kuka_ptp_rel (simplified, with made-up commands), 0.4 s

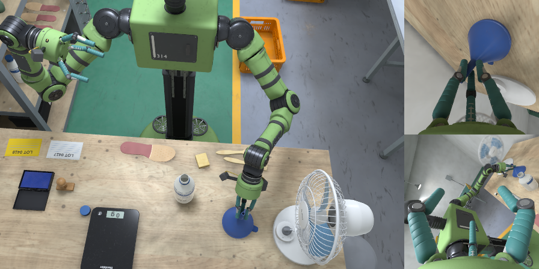R joints 43 41 29 128 -55 92 24, 314 -191 495, 23 96 -14, 88 -27 -40, 102. L joints 36 43 -34 99 40 -74 115, 600 269 94, 57 -7 -82, -81 9 -58, 20. Torso joints 834. Camera 891 82 1202, -47 3 -88, -5 100 6

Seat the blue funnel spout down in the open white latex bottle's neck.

R: PTP_REL {A1 -2.25, A2 -3.54, A3 -3.98, A4 3.47, A5 -6.31, A6 -1.51, A7 -4.67}
R: GRIP(91.0)
L: PTP_REL {A1 -1.01, A2 1.56, A3 6.77, A4 1.19, A5 9.94, A6 0.99, A7 1.12}
L: GRIP(0.2)
